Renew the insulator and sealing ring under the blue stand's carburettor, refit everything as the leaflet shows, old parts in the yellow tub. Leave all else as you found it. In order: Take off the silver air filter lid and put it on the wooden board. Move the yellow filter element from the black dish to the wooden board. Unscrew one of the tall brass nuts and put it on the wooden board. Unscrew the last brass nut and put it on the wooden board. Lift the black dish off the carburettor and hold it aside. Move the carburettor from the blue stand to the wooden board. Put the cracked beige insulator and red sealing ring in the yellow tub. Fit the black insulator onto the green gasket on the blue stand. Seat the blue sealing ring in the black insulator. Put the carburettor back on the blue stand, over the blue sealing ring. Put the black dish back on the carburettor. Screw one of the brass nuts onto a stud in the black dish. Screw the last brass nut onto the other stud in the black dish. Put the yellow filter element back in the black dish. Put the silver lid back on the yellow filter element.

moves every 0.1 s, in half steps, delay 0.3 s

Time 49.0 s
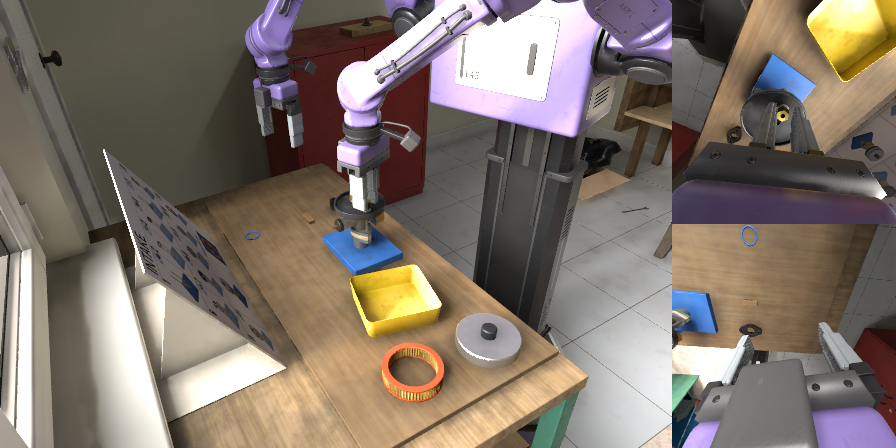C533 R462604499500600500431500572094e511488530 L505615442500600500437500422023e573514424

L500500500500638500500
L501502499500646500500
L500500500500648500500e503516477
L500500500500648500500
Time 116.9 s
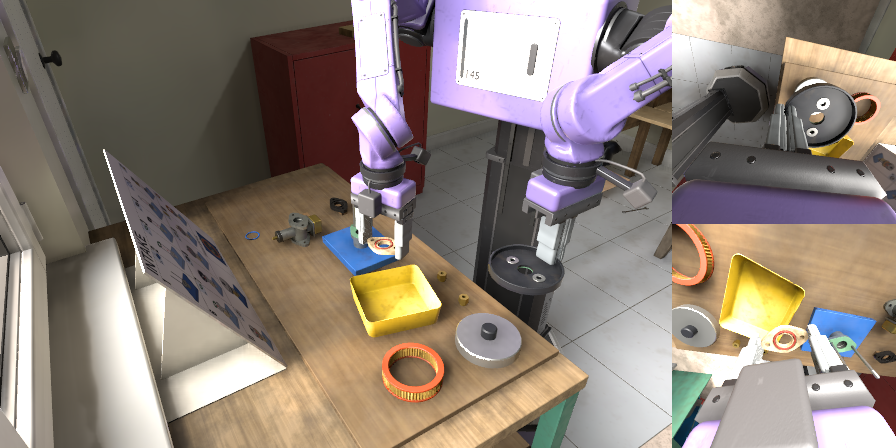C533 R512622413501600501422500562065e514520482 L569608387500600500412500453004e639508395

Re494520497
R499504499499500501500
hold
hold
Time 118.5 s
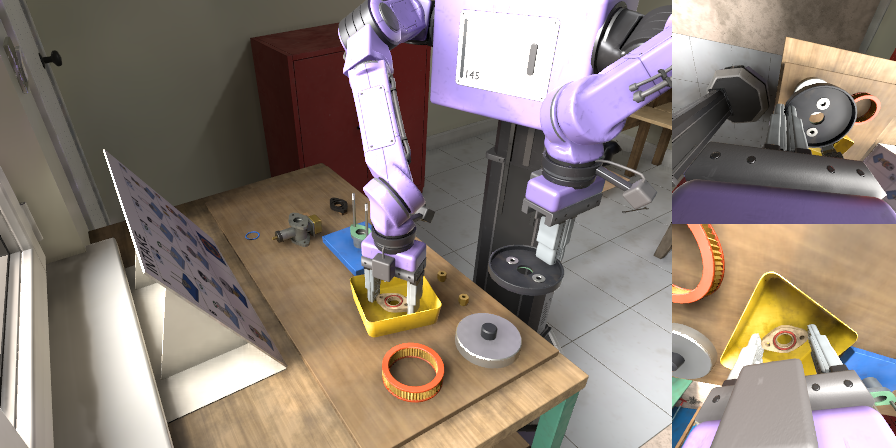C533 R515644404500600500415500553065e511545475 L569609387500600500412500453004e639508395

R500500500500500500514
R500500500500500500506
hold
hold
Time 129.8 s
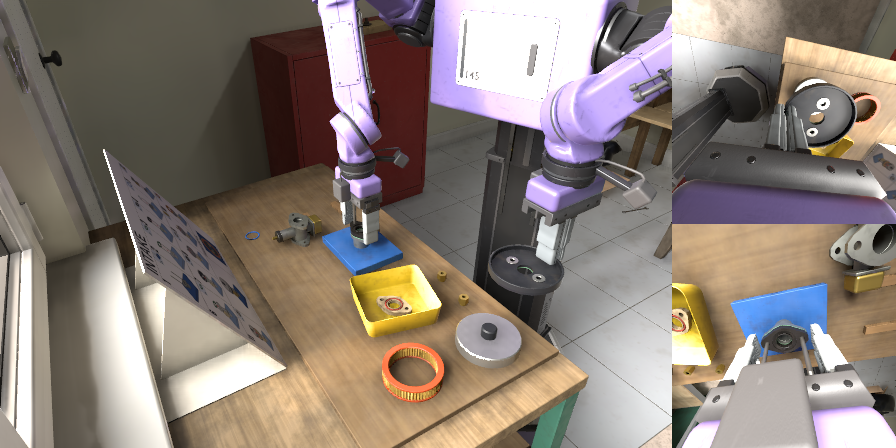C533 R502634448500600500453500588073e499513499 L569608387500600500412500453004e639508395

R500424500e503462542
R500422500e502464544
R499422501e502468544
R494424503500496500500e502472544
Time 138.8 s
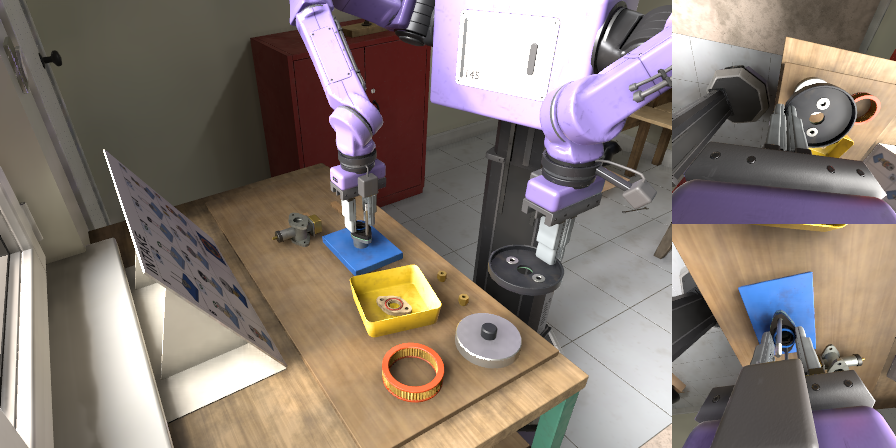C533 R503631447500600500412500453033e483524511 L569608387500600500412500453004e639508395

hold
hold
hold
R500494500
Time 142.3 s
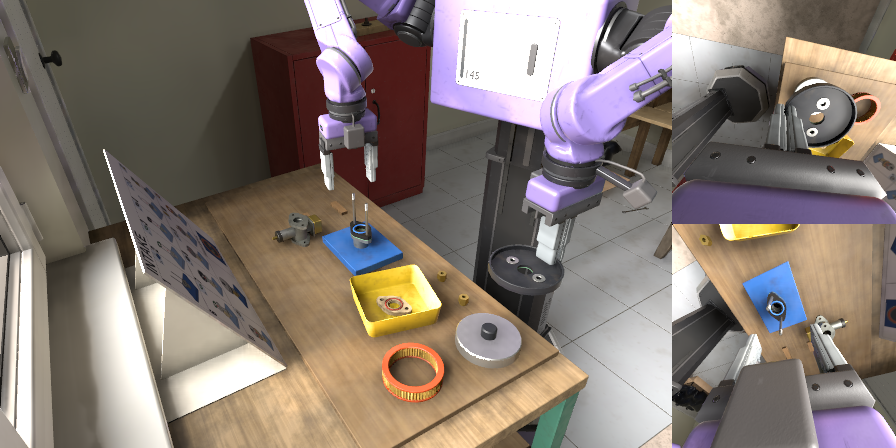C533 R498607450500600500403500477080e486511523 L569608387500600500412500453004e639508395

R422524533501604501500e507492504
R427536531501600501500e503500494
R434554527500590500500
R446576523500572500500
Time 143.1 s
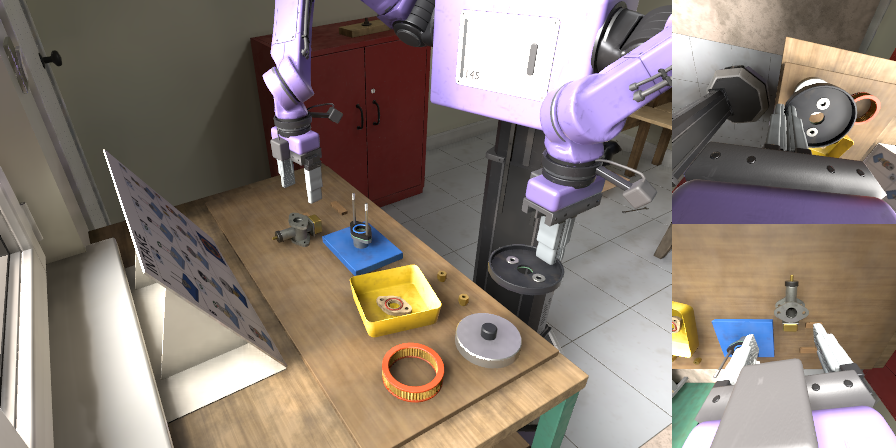C533 R473618460501600500440500580080e486510523 L569608387500600500412500453004e639508395

R500522500499500501500
hold
hold
hold
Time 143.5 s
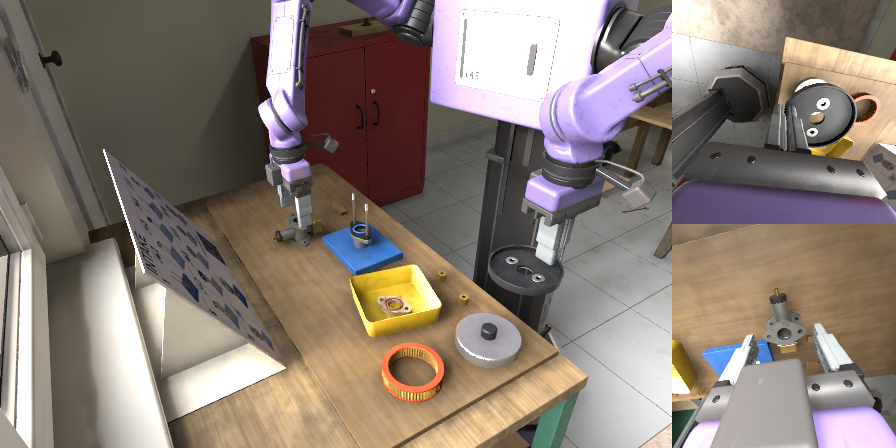C533 R470632461500600501453499588080e485516517 L569609387500600500412500453004e639508395

hold
R500514500
R501530501
R501548501e489530483
R500556500e487536482
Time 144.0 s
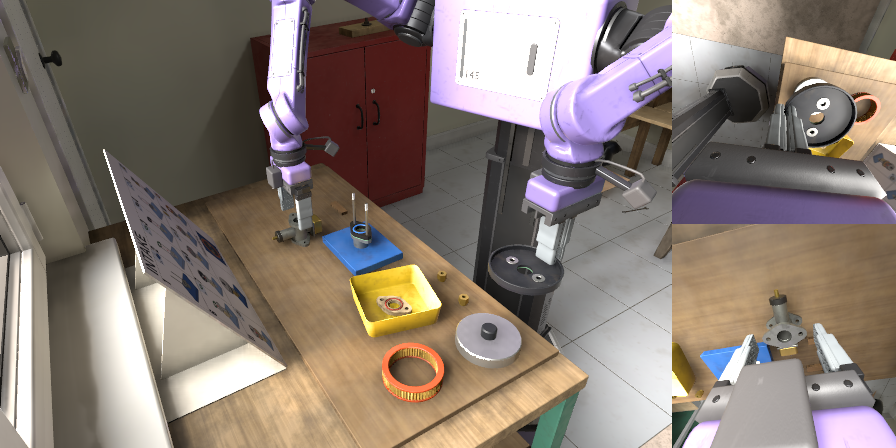C533 R470632461500600500452500588080e485516517 L569608387500600500412500453004e639508395

R500556500
R500550500
R501532501
hold
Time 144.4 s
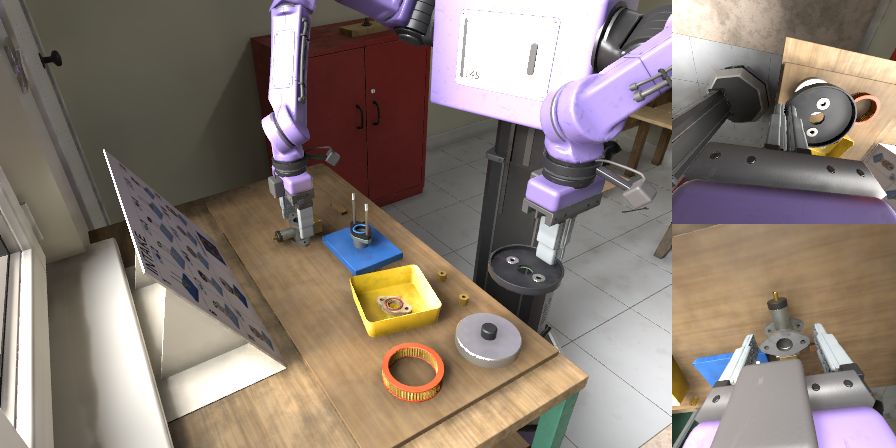C533 R470639461500600500452500588080e483520514 L569608387500600500412500453004e639508395

hold
R500500500
R500500500500500500460
R500500500500500500460
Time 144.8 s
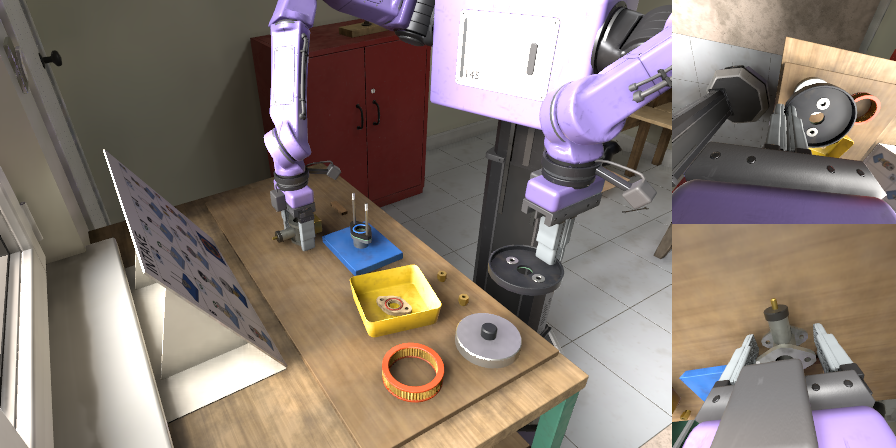C533 R470646461500600500452500588080e482525511 L569608387500600500412500453004e639508395

R500500500500500500460
hold
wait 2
R500500500500500500460
R500500500500500500490
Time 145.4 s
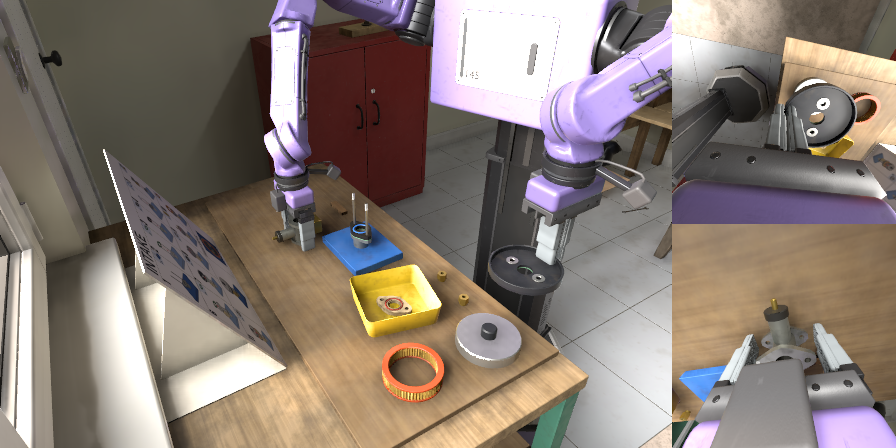C533 R470646461500600500452500588078e482525511 L569608387500600500412500453004e639508395

R500498500500500500490
R500498500500500500490
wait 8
R501478501
R503454500
R506420497
R514396494e519440541
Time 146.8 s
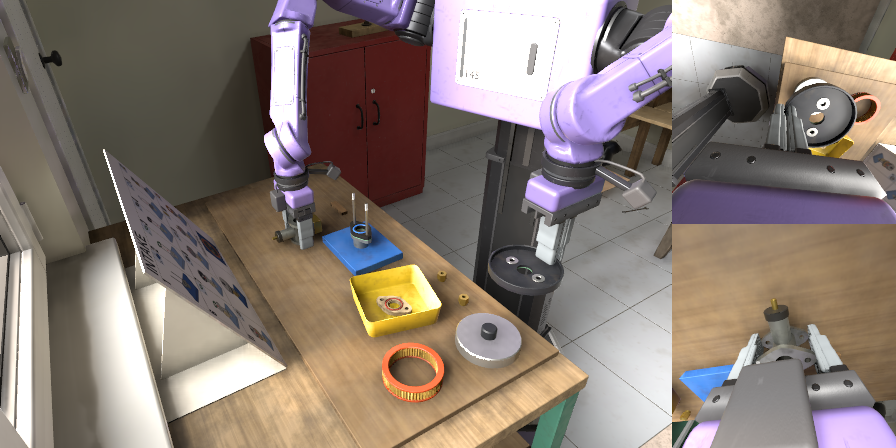C533 R470646461500600500452500588066e482525511 L569608387500600500412500453004e639508395

R528380489
R545378483
R569390473
R588406466
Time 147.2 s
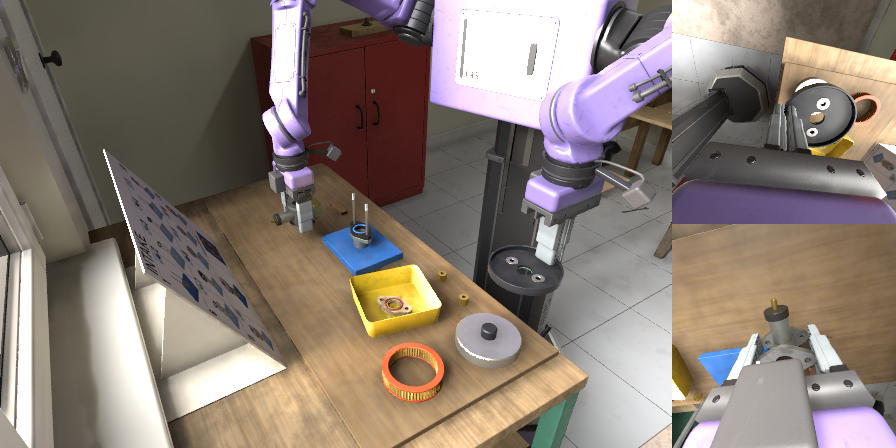C533 R471632460500600500452500588066e484517515 L569609387500600500412500453004e639508395

R604428457e549454484
R610446454e548464474
R603464459e542474469
R586478464e537482469
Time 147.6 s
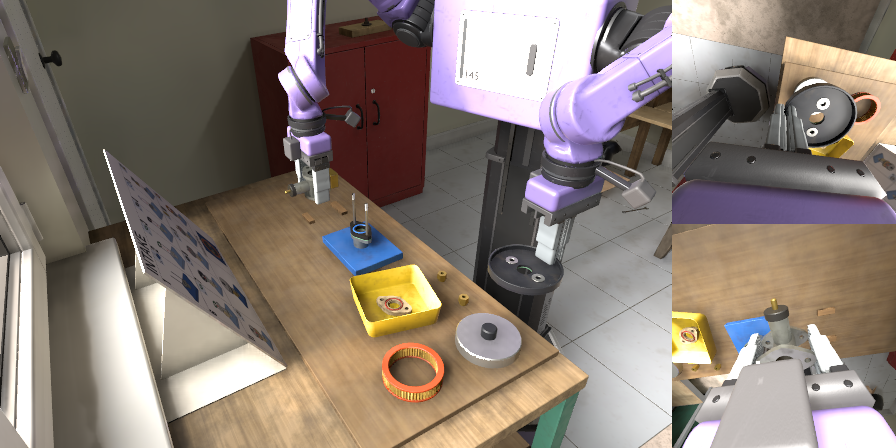C533 R482614456499600500452500588066e492506519 L569608387500600500412500453004e639508395

R561496476
R537512486
R518516493
hold
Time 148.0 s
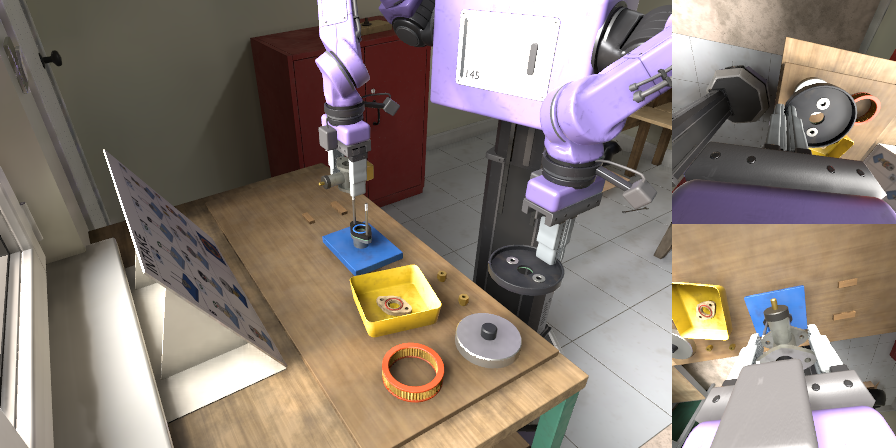C533 R499608449499600500452499588066e500500514 L569608387500600500412500453004e639508395

hold
hold
hold
hold
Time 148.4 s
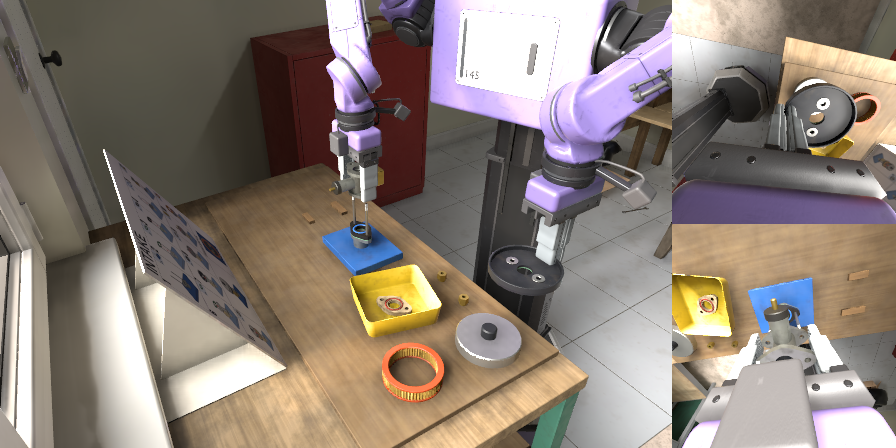C533 R502611447500600500452500588066e502501511 L569609387500600500412500453004e639508395

hold
R499500501
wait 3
R501508501
R501516501
R501522501
R500520500
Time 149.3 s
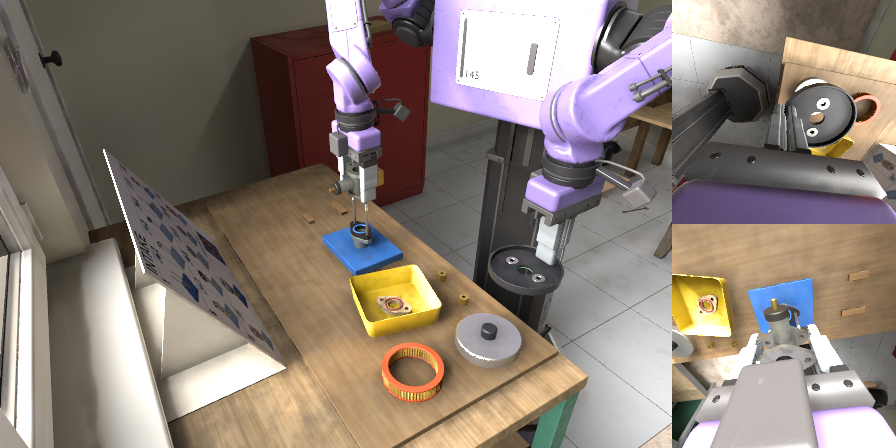C533 R502611447500600500452500588066e502501511 L569608387500600500412500453004e639508395

hold
R500504500
hold
hold
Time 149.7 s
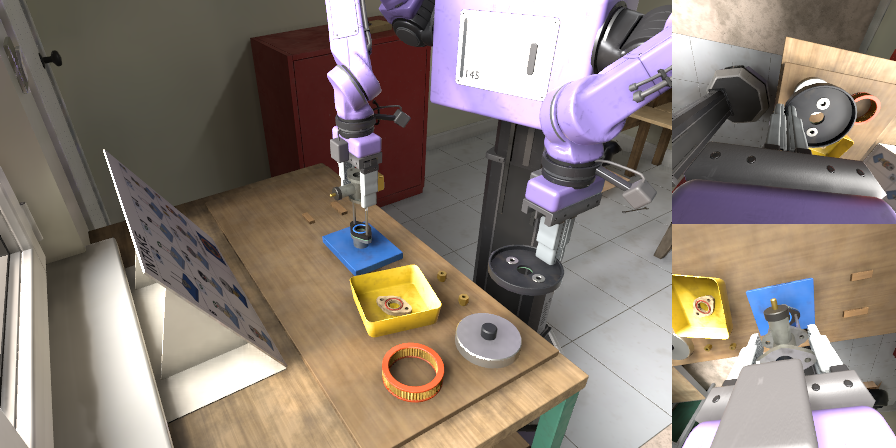C533 R502614447500600500452500588066e501502509 L569608387500600500412500453004e639508395

R501516501
R500534500
R500552500
R500558500
R500558500e493532470
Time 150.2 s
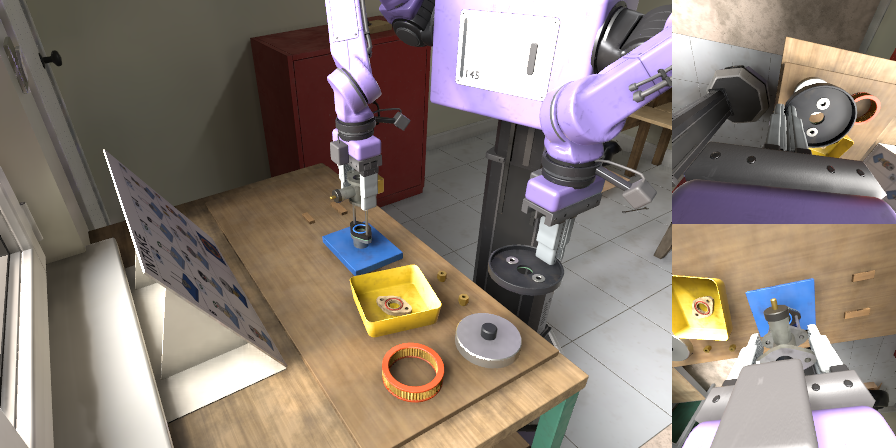C533 R502616447500600500452500588066e501502508 L569608387500600500412500453004e639508395

R500550500e491530475
R500540500
R500530500
R500518500
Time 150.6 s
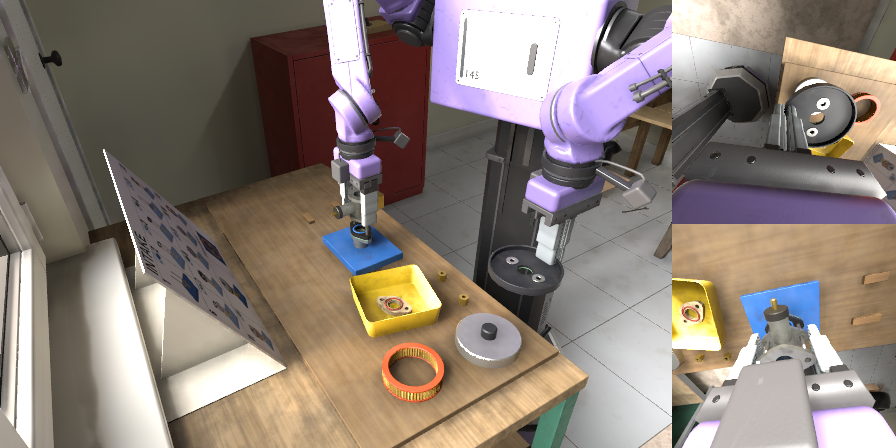C533 R502625447500600501452499588066e501507502 L569609387500600500412500453004e639508395

hold
hold
R500500500500502500514 L497500506
R500498500500502500512 L492500511
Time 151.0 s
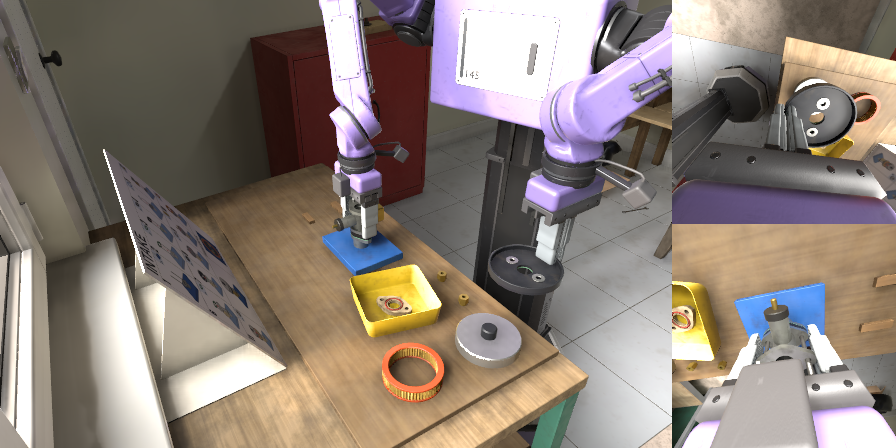C533 R502632447500600500452500588066e500511499 L569608387500600500412500453004e639508395

R500482500 L483500520
R501464501 L476500527
R501444501 L469500537
R500432503 L462498547
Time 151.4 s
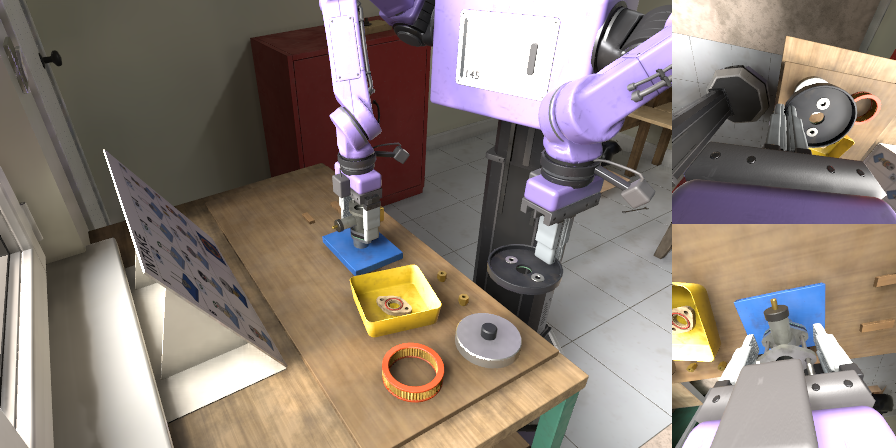C533 R502632447500600500453500588079e500511499 L569609387500600500412500453004e638508395

R499424501 L454498555
R499422501e502468547 L448498561
R497422503 L445500564
R492426511 L444500565
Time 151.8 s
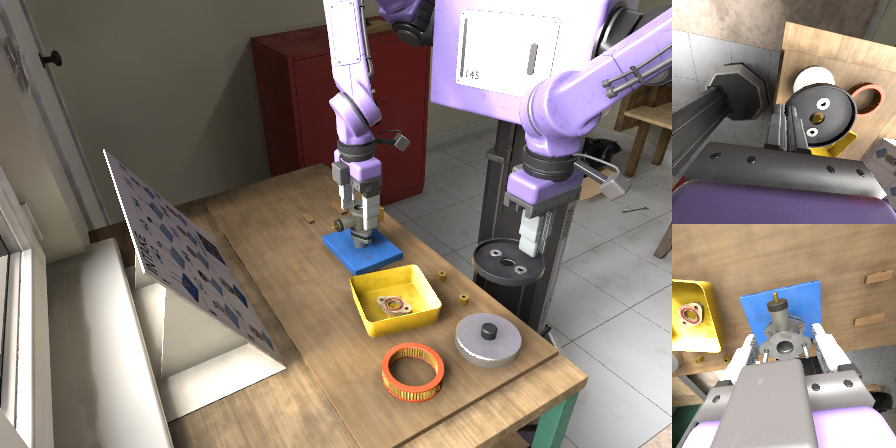C533 R502624447500600500453500588078e501506503 L564609393500600500412500453004e633507395

R479440527 L445500567
R465458544500500500472 L445498567
R447476568 L447498565e436494519
R431488587e471494586 L444498565e435494523
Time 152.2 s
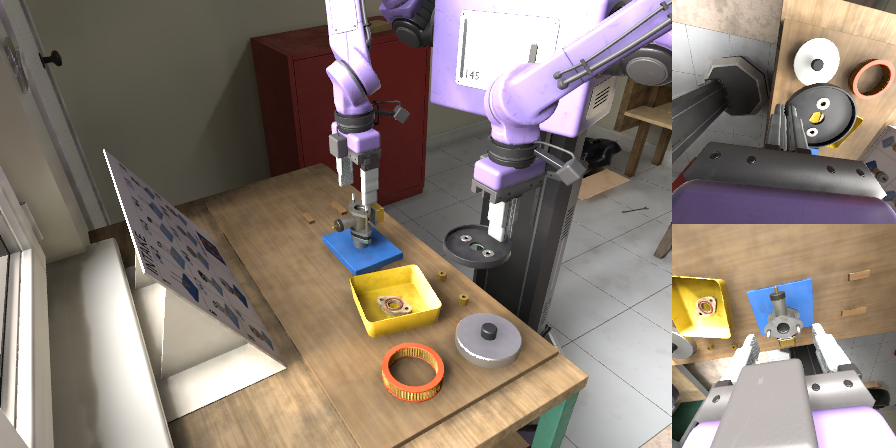C533 R502610448500600500453500588078e502500512 L555609404501600500412500453004e623506396

R421496599e466502596 L444500565
R417500604 L444500565
R417500604 L445500567
R418498605 L447500565
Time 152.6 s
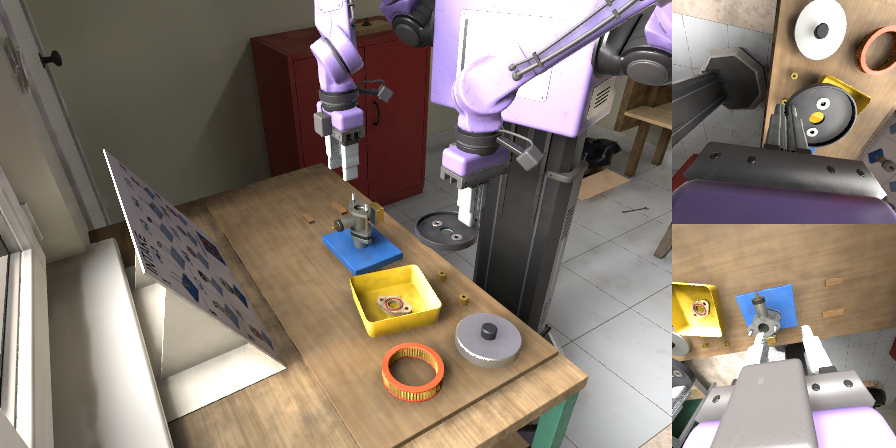C533 R494604458500600499453500588050e499497524 L546608415501600500412500453004e612505400

R418498605e486518599 L447500565
R418498605e489522599 L447498565
R418500602e493526592 L444498565
R421500596e499524581 L444498565
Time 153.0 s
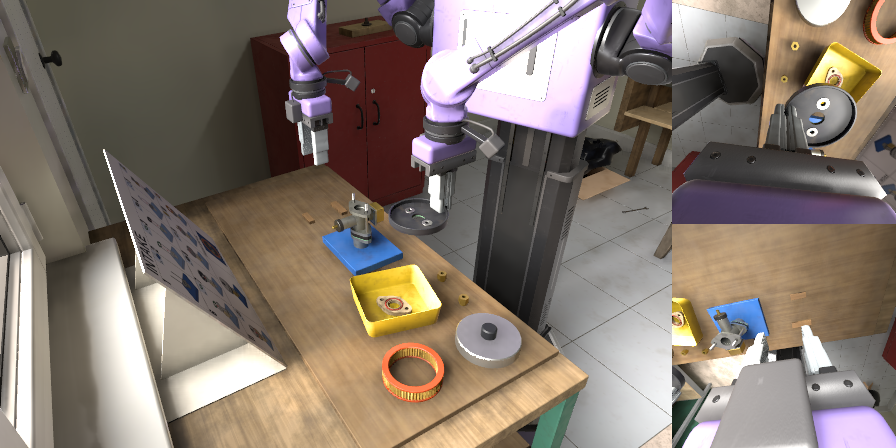C533 R480604475500600499453501588050e495498541 L536609426501600500412500453004e601505404

R434500581e502520561 L445500564
R452498560503500500500e502516544 L446500562
R472500537e503508523 L452500557
L458500551
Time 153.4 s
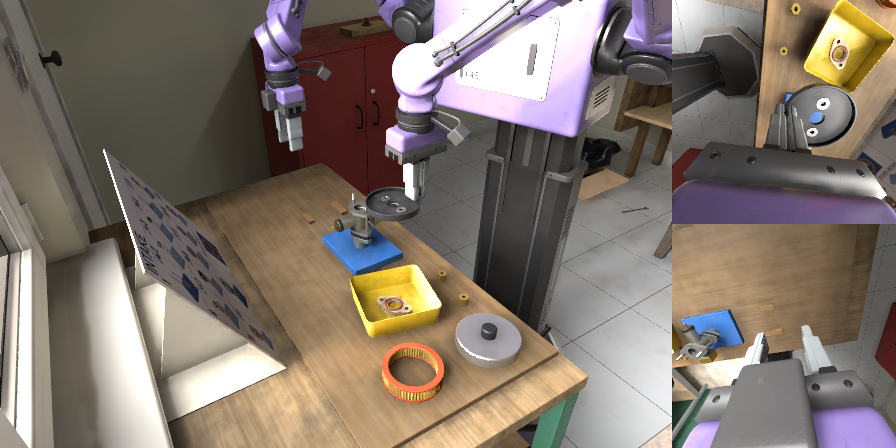C533 R466604493500600499453501588050e494503558 L526608437501600500412501453004e590507410

L465500541
L472502534
L479508524
L486514517
